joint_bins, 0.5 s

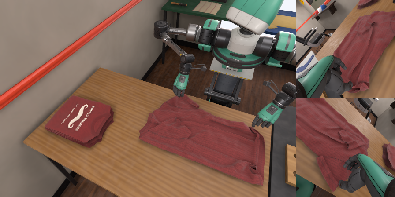R joints 119 81 -111 137 74 -75 58, 380 -237 903, -30 0 -95, 95 0 -30, 42, tips 15 18 125, 21 76 125, 4 76 125, -13 77 122, -28 78 110. L joints 95 73 -84 124 78 -61 26, 464 192 929, -9 0 -100, -87 48 8, 26, tips 15 -18 124, 15 -76 125, 6 -44 74, -10 -40 66, -22 -39 60. Torso joints 212. Base. Camera 1207 -60 1746, -60 -31 -74, -43 90 -3

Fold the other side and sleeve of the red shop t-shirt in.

127 131 128 130 132 124 126 113 128 128 128 128 128 128 128 128 128 128 128 128 128 128 128 127 132 129 135 130 126 127 70 128 128 128 128 128 128 128 128 128 128 128 128 128 128 128 128 128 128 128
